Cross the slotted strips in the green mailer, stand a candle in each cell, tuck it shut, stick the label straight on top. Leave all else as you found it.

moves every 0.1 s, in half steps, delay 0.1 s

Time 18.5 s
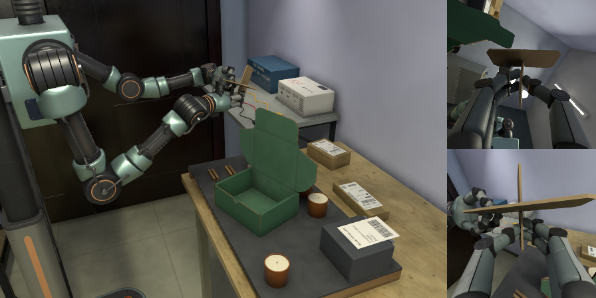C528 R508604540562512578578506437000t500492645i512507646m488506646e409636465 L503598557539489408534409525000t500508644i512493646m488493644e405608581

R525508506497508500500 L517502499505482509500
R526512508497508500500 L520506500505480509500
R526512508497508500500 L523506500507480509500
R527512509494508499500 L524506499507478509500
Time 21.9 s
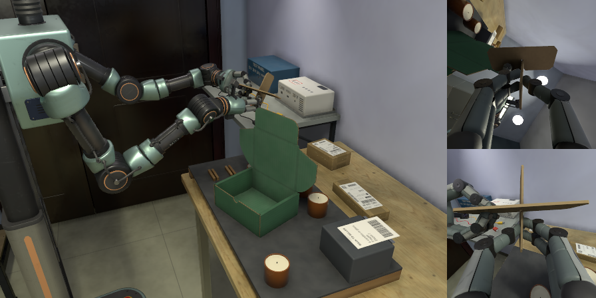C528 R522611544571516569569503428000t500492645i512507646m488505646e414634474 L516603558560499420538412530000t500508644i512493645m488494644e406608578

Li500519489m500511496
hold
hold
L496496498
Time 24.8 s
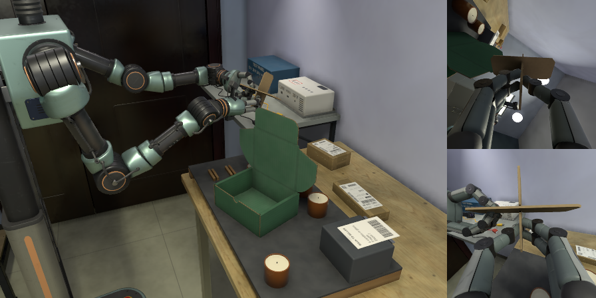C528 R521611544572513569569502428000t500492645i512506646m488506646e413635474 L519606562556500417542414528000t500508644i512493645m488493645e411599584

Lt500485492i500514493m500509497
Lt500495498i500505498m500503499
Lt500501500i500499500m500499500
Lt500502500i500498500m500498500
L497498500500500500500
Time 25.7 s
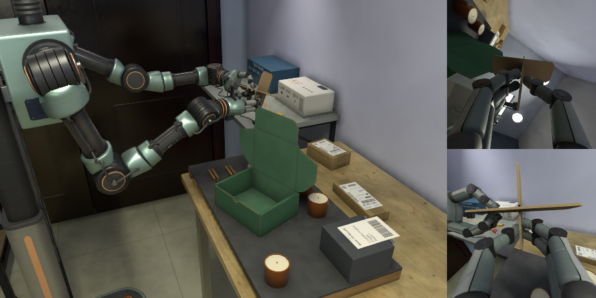C528 R521610544572512569569502428000t500492645i512506645m488506646e413635473 L519606562556500417542414528003t500511644i512490645m488490646e411599584

Rt500523486i500481490 L477498526i500493501
L468496537i500496501m500497501
R490494497500498503500 L460494543502502499500
R480492490498496504500 L455494540505504496500t500505500i500494500m500495500
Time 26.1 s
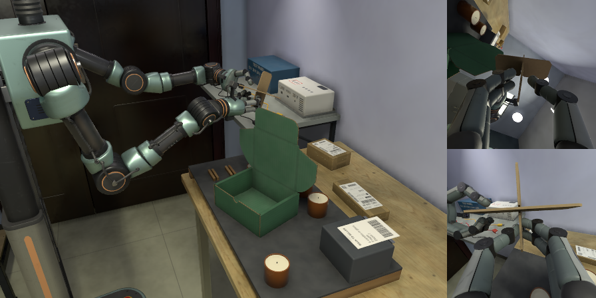C528 R521611544572512569569502428000t500492645i512506645m488506646e413635473 L516606567556500417542414528020t500519645i512483646m488482646e408602586

R459484476495490509500 L443490531513510490500t500513500i500486500m500487500
R437478461491486515500 L431486525521516484500t500521500i500479500m500479500
R420470446489482519500 L421480518528520478500t500522500i500478500m500478500
R412476439486480521500 L418478515532520476500i500484500
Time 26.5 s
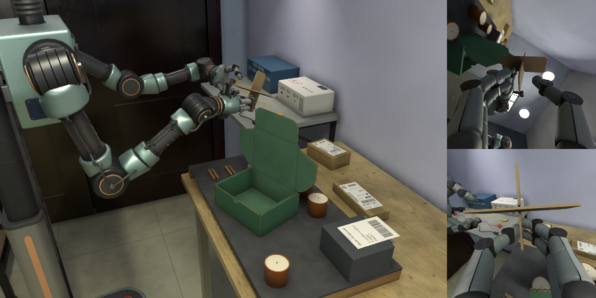C528 R512608539565521573574505433000t500492645i512506645m488506646e412636464 L503604575550505414537408516049t500534645i512468646m488468647e401609591

R410484433483482523500 L424478516536518475500
R414498428478486524500 L435476517536514472500
R423516423475490527500 L449478519538510471500
R434534422472492526500 L464486523536504472500
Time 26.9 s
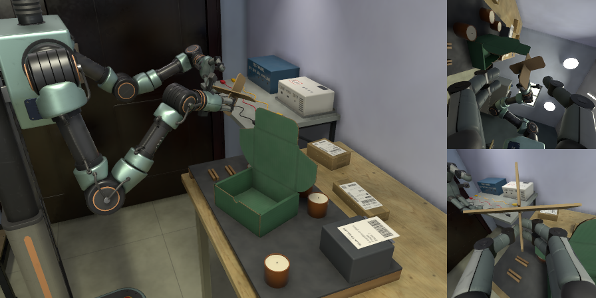C528 R496606527554537576579508440000t500492645i512506645m488506646e416634445 L490601578543518412522403492072t500545645i512456646m488456647e397612594

R453552423471494528500 L484494525533502474500
R469562428468492524500 L498506527530500477500
R489568433469490522500i500482491m500483491 L506520531525504480500
R507570437467490520500 L507534535519508485500
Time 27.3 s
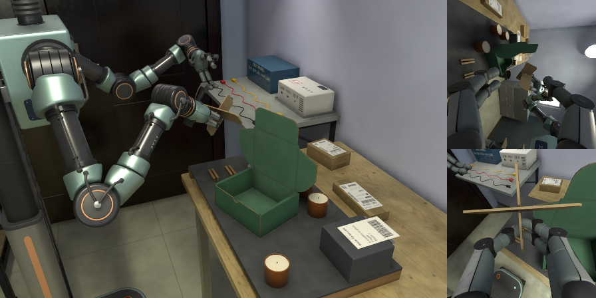C528 R486618509539563567581510442000t500492645i512506645m488506646e425615409 L486600584546532417503406465072t500545645i512456646m488456647e394612598

R526568439466494518500 L501546540515512491500
R540564441465500514500 L493554540512514493500
R553560441465510514500 L486556541506514495500
R563556441467520513500 L479556539503512498500
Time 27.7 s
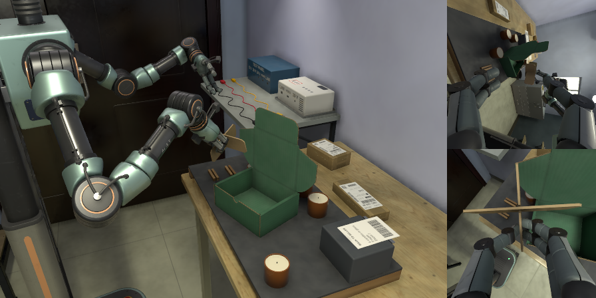C528 R491631498530579553582507443000t500492645i512506646m488506646e428613409 L487609590542537417494410456072t500545645i512456646m488456647e395609601

R570554441471528512500 L475552540502510499500
R572550442474534512500 L474548535
R559538455481530507500 L480534526499504498500
R540524469486522505500 L484522515
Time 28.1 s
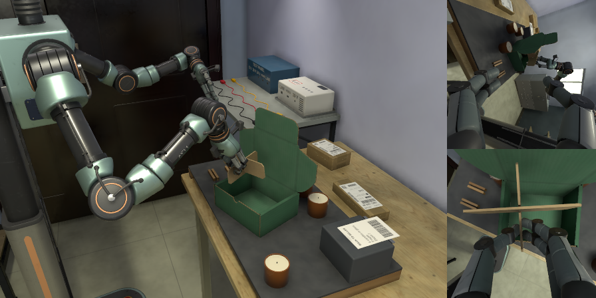C528 R505643486528591531570502429000t500492645i512506646m488506646e432620421 L482620598537537415489411456072t500545645i512456646m488456647e394607605

R519512485 L491508507
R505500494497504500500
hold
L496498498
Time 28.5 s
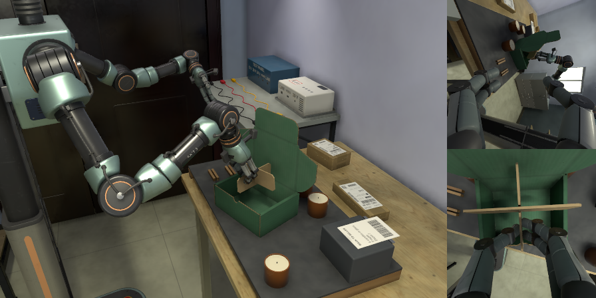C528 R511646482528593522563499423000t500492645i512506646m488506646e434622426 L481624601536537414489411457072t500545645i512456646m488456647e393606606

hold
R498500501
R498506501
R500516500498502501500
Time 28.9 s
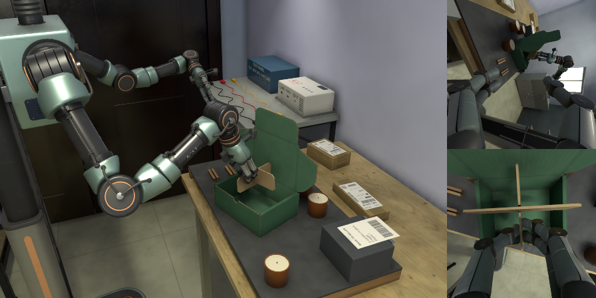C528 R511646482529593522563499422000t500492645i512506646m488506646e434622426 L481624600536537414489411457072t500545645i512456646m488456647e393607606

R499532498496502501500
R500546500
R498558501496500498500
R498562501
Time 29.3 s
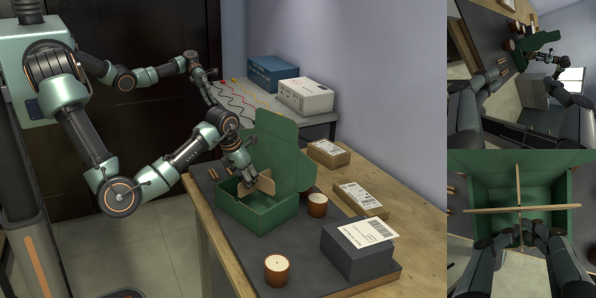C528 R511654482529594520562498422000t500492645i512506646m488506646e430625430 L481624600536537414489411457072t500545645i512456646m488456647e393607606

R496558501496500498500
R494552499
R496538501499500498500
R497526500
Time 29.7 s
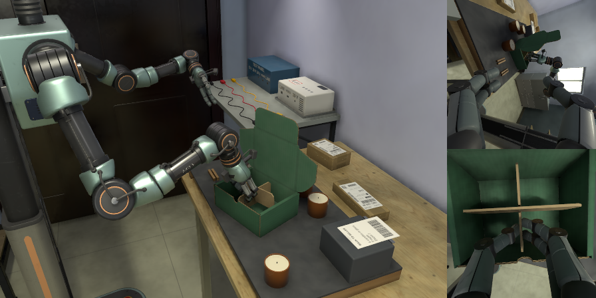C528 R511665482529594518562495422000t500492645i512506646m488506646e426628433 L481624600536537414489411457072t500545645i512456646m488456647e393607606

R499516498
R499508498t500518490i500487494m500487494
Rt500506497i500495498m500495498
Rt500499500i500501500m500501500
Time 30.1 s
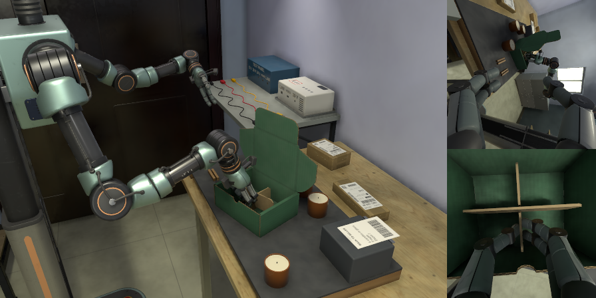C528 R511669482530594518562495422000t500492645i512506646m488506646e425629433 L481624600536537414489411457072t500545645i512456646m488456647e393607606

Rt500498500i500502500m500502500
Rt500497500i500503500m500503500
Rt500497500i500504500m500504500
Rt500497500
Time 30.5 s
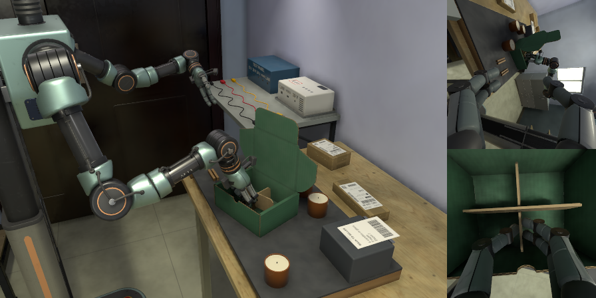C528 R511669482530594518562495422003t500488645i512508646m488509646e425629433 L481624601536537414489411457072t500545645i512456646m488456647e393607606

Ri500503500m500504500
Ri500502501
Ri500502501
hold
Ri500501500
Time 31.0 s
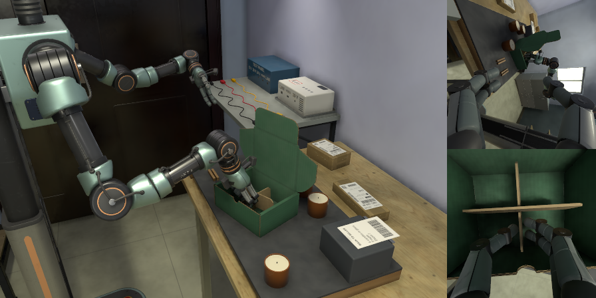C528 R511669482530594518562495422010t500486645i512513647m488513646e425629433 L481624600536537414489411457072t500545645i512456646m488456647e393607606

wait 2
R497492500
R497484500
R498472501
R500464500
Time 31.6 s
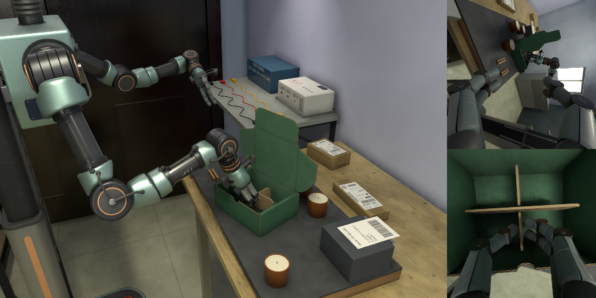C528 R511667482530594518562495422010t500486645i512513646m488513646e425629433 L481624600536537414489411457072t500545645i512456646m488456647e393607606

R504458502498500501500
R510460503496500505500
R525470509495500514500
R535484513495500519500
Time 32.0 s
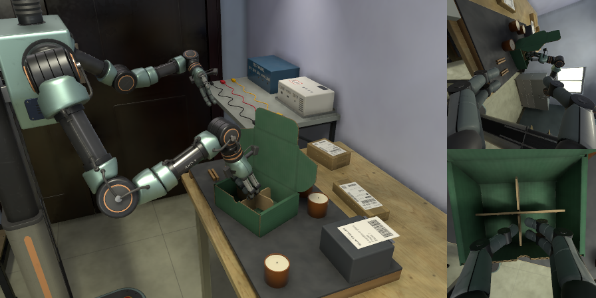C528 R513660482528595516562495422010t500486645i512513646m488513646e429627434 L481624600536537414489411457072t500545645i512456646m488456647e393607606

R535492513495500516500
R526496510494498512500
hold
R500496500500500503500
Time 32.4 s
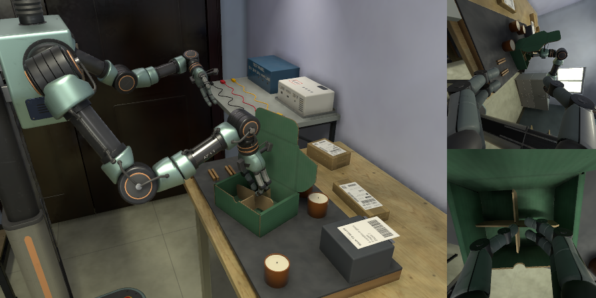C528 R519659485517598513563500423010t500486645i512513646m488513646e439625444 L481624601536537414489411457072t500545645i512456646m488456647e393607606

hold
hold
R497504500
R497510500
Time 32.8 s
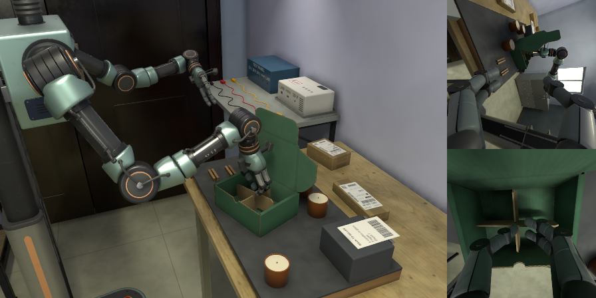C528 R519659485516598513563500422010t500486645i512513646m488513646e440624445 L481624600536537414489411457072t500545645i512456646m488456647e393607606

R496514498
R498512497
R498514494t500499500
R501518494
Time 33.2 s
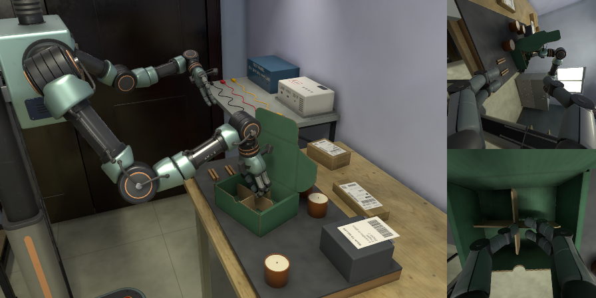C528 R519661485516598513563500422009t500487645i512513646m488513646e439625445 L480623601536537414489411457072t500545645i512456646m488456647e393607606

R501518494t500498501
R500518497
R499514498t500496502
R498514497t500495502
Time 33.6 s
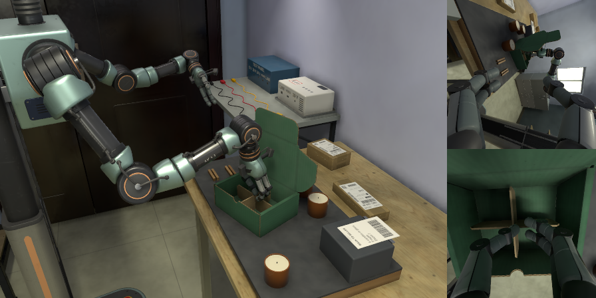C528 R519663484516598514563500422008t500488644i512513646m488513646e439625445 L480624600536537414489411457072t500545645i512456646m488456647e393606606

R498514497
Rt500494503
Rt500493503
Rt500492504
R498512497
R498508497t500491504
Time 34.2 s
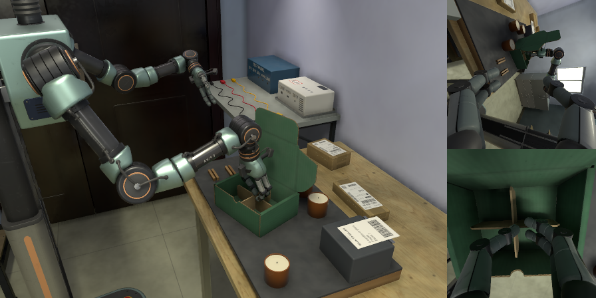C528 R519663484517598514563500422008t500488644i512513646m488513646e439625445 L480624601536537414489411457072t500545645i512456646m488456647e393606606

R499500498t500491504
R497486500t500491504
R497470500t500492503
R493450498500498497500t500498500 L496496498
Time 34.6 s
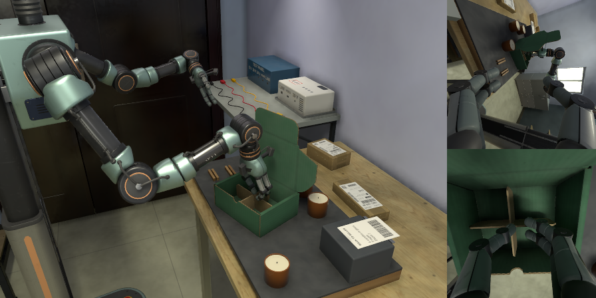C528 R520661484516598513563500422016t500480648i512513646m488513646e440624444 L481624600536537414489411457072t500545645i512456646m488456647e393607606

R485442494500496497500t500501498i500504500m500504500 L493494498502502499500
R469448489502490496500t500495497i500512500m500511500 L494492495503502500500
R456460486504484495500t500494498i500511500m500511500 L494490492506502501500
R444472483505478494500 L494488489506502501500
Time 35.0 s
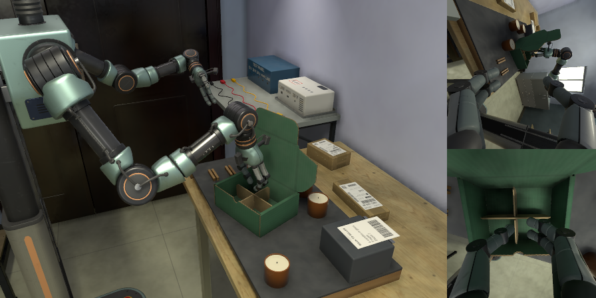C528 R514651482518597516568499427027t500477646i512521646m488521646e439623437 L480623600535539415488411455072t500545645i512456646m488456647e393607606

R438480482507474492500 L493488488504504499500
R438484482507474492500 L493488491504504499500
R442484484508476494500 L493488491506504501500
R456488489506482495500 L495492494
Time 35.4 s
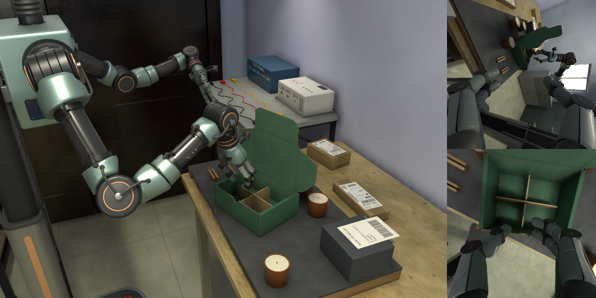C528 R503647479520595523580498439033t500474645i512524647m488524646e432619419 L479621598533542415487413452072t500545645i512456646m488456647e393607605

R470490493503488498500 L496494495
R483494498502494499500
hold
hold
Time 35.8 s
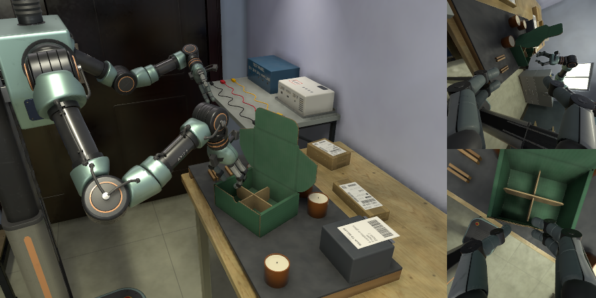C528 R499646478520595526583498444033t500474645i512524647m488525646e431615413 L479620597533542415487413452072t500545645i512456646m488456647e394607605

hold
hold
B500494504
B499483511
B498468519
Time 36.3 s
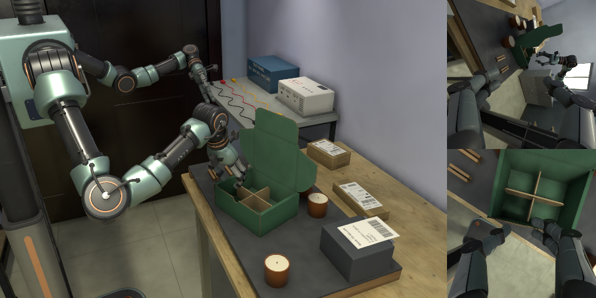C528 R499646479520595526583498444033t500474645i512524647m488525646e431615412 L479620598533542415487413452072t500545645i512456646m488456647e394607604

R503502490 L501496489503500500500 B498456526
B498447532
B498440537
B498434540
